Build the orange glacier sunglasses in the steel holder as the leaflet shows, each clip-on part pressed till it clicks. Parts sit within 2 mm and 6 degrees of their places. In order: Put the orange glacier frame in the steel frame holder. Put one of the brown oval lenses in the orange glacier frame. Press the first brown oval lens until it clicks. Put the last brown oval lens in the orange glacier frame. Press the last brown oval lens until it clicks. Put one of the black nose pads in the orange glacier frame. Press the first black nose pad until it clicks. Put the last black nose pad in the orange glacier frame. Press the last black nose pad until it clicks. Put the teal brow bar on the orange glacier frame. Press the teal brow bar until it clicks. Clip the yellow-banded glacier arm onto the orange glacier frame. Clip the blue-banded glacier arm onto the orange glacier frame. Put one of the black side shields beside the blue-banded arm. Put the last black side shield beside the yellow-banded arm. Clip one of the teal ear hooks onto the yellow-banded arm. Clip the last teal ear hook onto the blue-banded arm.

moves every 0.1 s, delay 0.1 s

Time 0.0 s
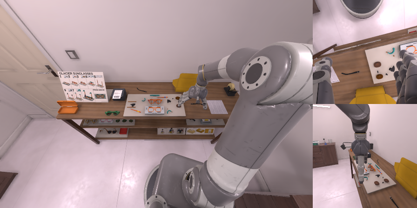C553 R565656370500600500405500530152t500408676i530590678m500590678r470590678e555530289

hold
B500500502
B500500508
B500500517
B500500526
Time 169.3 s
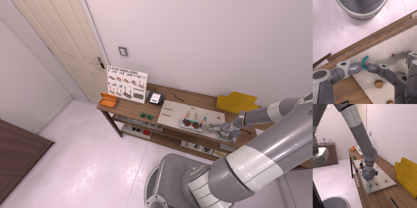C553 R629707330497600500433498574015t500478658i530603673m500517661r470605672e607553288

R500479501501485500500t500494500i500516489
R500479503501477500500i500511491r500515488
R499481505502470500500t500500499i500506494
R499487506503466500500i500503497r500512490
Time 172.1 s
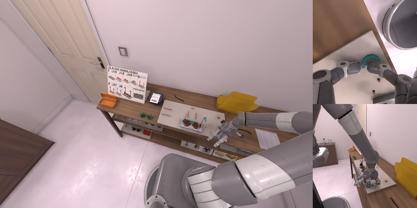C553 R628712337493599508424500435011t500479658i530625657m500514660r470625657e621563275

Rt500504500m500495500
Rt500505500m500495500
Rt500505499
Rt500505499
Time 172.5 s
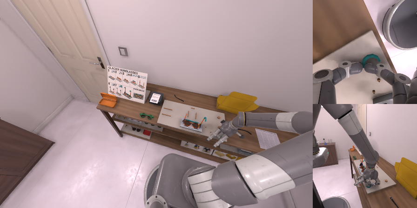C553 R628711337493599508424500435002t500484659i530625657m500509660r470625657e621563275

Rt500501498i500499501m500497498r500499501
Rt500502498i500497503m500494497r500495505
Ri500495505r500493506
R500498501t500504498i500494505m500493497
R500495501i500494505m500493496r500495504
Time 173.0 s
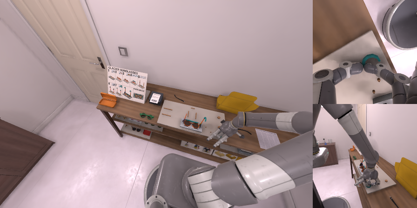C553 R628711337493599508424500435001t500484658i530621660m500508660r470618663e621563275

R500490500t500505498i500495504m500492496r500498501
R500486500t500506497i500497502m500491495r500499501
R500485500i500497502r500499501
R500486500t500507497i500497502m500490494r500499500
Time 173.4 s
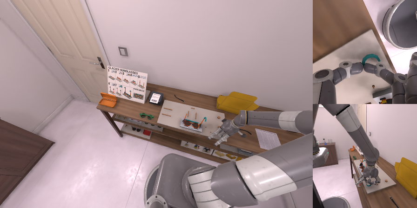C553 R628706338494599508424500435000t500484658i530612667m500508660r470611668e620560273

R499492500
Rt500507496i500500499m500489493r500498502
R500500500i500501499r500493504
Rr500492505
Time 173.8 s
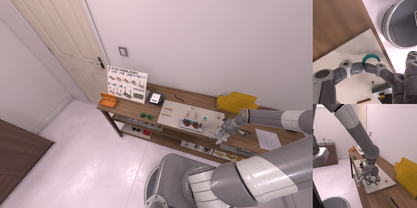C553 R628704337493599508424500435000t500484659i530606672m500508661r470609669e618558271

R500498500t500508495m500487492r500494503
R497487501500499497500t500509494i500506496m500485490
R492475502499498494500t500510494i500508495m500484490
R485463505497496490500m500483489
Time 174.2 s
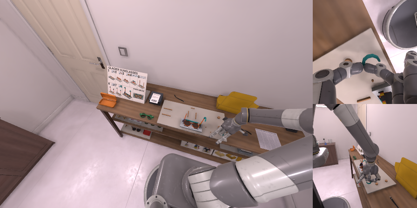C553 R627700338496600508424502435000t500484659i530605672m500508661r470602673e616556271

R480455508496494487500t500511494
R473453510495493483500t500511493m500482488
R468455511493493481500
R465460513492493480500t500512492m500481487e448478514
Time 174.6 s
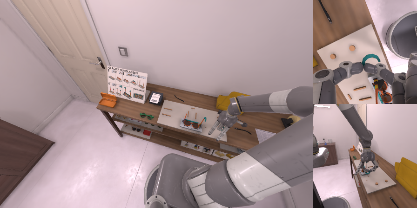C553 R618680341518598502433514428000t500484659i530611669m500508661r470602673e595539276

R464466514492493480500t500513492m500480486r500499500
R464473514491493480500
R463477515490493480500i500499500m500479485r500498501
R463480515490494480500t500514491m500478485r500498501
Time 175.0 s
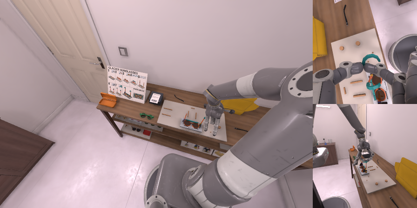C553 R603666347546588495447523418000t500484659i530611669m500508661r470601673e574532283

R463485514490494480500m500477484r500497502
R463490514489495481500
R463494515488495481500t500515490i500504497m500476483r500497502
R464499514488495480500
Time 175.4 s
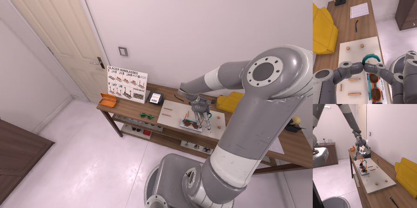C553 R587659353570570488462523411000t500484659i530604673m500508661r470598675e564536297

R464502513488496480500i500504497r500497501
R463507513487497480500e459540551
R463514514487497480500e452548549
R465520513487497480500e444553543
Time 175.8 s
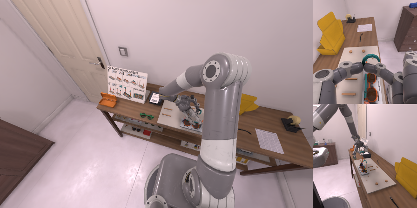C553 R572660359588544482473515405000t500484659i530602674m500508661r470595676e549549318

R468526511487497480500e441559536
R473531508488498482500e446561528
R483529506491499487500
R491522503495499492500
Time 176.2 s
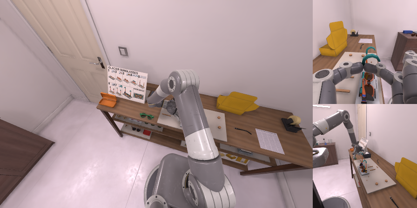C553 R559670363597516479478503402000t500484659i530602674m500508661r470595676e526573333

R497511500
hold
hold
R501504500499503501500
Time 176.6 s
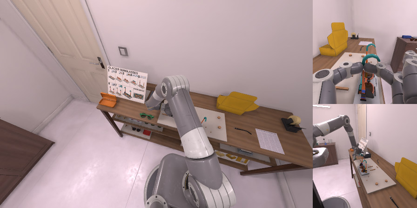C553 R558674364597510479479502402000t500484659i530602674m500508661r470595676e519582336

R500506500499505501500
R500506501
R500504500500501500500
R501505499
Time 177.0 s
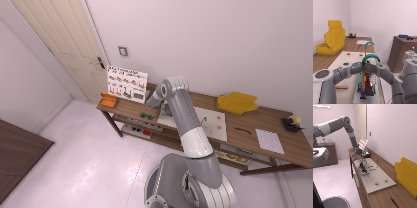C553 R558676364596511475475501403000t500484659i530602674m500508661r470595676e519584337

R501506500
R500505500
R500503500
R500502500
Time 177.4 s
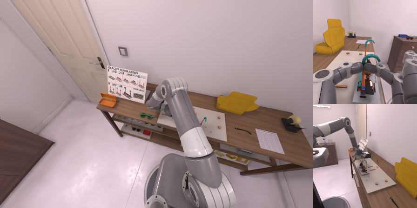C553 R558678364596511475474501403000t500484659i530602674m500508661r470595676e519586338

hold
hold
hold
R500502499
R500504500
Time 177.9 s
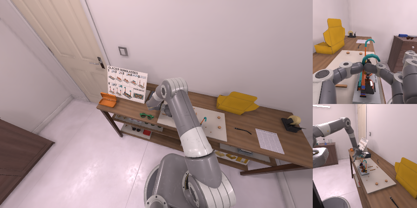C553 R558679364596511475475501403000t500484659i530602674m500508661r470595676e519587338

R501504500
hold
hold
R500504500
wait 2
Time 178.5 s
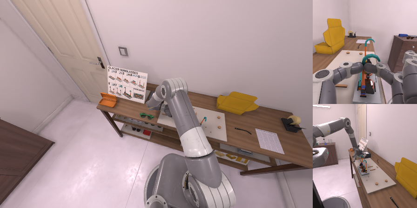C553 R558679364596511475474501403000t500484659i530602674m500508661r470595676e519587339

R500502500
R500500500500500500500
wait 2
Rt500512493i500505497m500481487
Rt500504498i500502499m500493496
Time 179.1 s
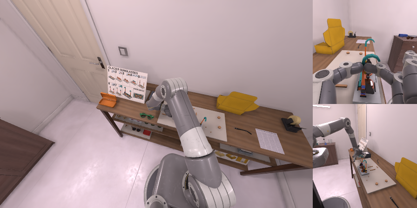C553 R558679364596511475474501403000t500484659i530602674m500508661r470595676e519587338

Rt500499500i500501500m500501500
Rt500498500m500502500
Rt500496500m500504500
Rt500494500i500502499m500507500r500504498
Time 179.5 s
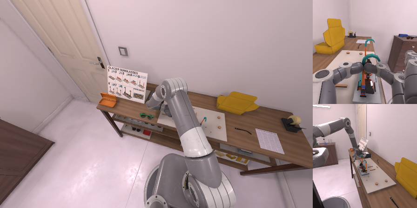C553 R558679364596511475474501403001t500484659i530602674m500508661r470595676e519587338

Rt500487500i500512492m500515499r500515492
Rt500487499i500516489m500517499r500520488
Rt500492499i500511492r500519488
Rr500516489
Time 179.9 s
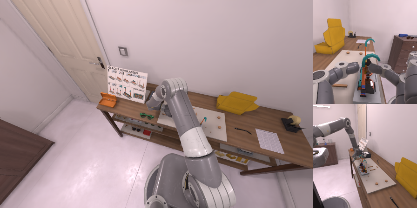C553 R558679364596511475474501403024t500473659i530611668m500521660r470607670e519587338

R497499500i500505496m500502500
R493498502i500505496r500506495
R488495504i500505496
R485492505500500501500i500505496e494497497
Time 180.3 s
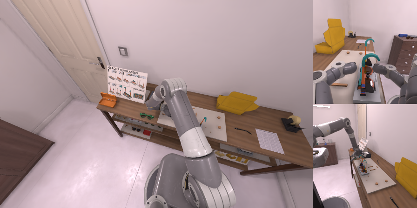C553 R556679364596511475474501403034t500470658i530617663m500528660r470623658e518587338

R487484505502502505500i500505495r500503497e503485496
R490475506504505509500i500505496r500504496e512473493
R488467510506508514500i500505496e518467491
R483464514507511517500i500503497r500505496e521466489
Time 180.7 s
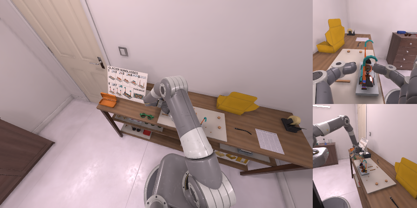C553 R550672367594519472471502404034t500470658i530620661m500528660r470621660e519581336

R481468516507513518500i500503497r500503497
R482478514507514517500r500503497
R487492511505511513500r500501499
R493503507503508509500
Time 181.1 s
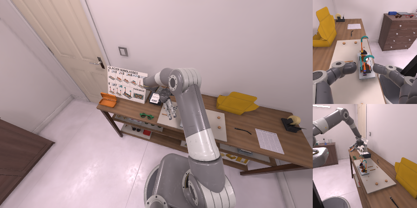C553 R542659373579546459453502412034t500470658i530624657m500528660r470624657e527569332

R497505503501504505500
hold
hold
hold
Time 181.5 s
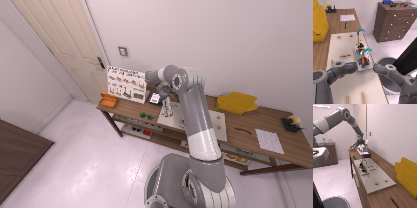C553 R540660374572553455447500415034t500470658i530625657m500528660r470625657e530570333

hold
hold
hold
hold
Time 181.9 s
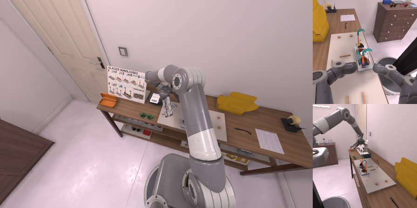C553 R540660374572553455447500415034t500470658i530625657m500528660r470625657e530570333

hold
hold
hold
hold
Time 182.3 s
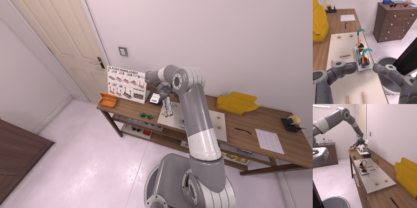C553 R540660374572553455447500415034t500470658i530625657m500528660r470625657e530570333

hold
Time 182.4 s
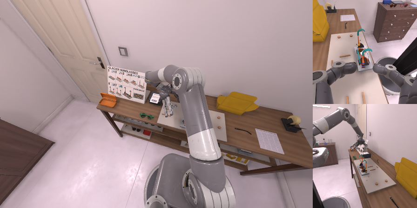C553 R540660374572553455447500415034t500470658i530625657m500528660r470625657e530570333

hold
hold
hold
hold
hold
hold
hold
hold
hold
hold
hold
hold
hold
hold
hold
hold
hold
hold
hold
hold
hold
hold
hold
hold
hold
hold
hold
hold
hold
hold
hold
hold
hold
hold
hold
hold
hold
hold
hold
hold
hold
R500500500
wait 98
done
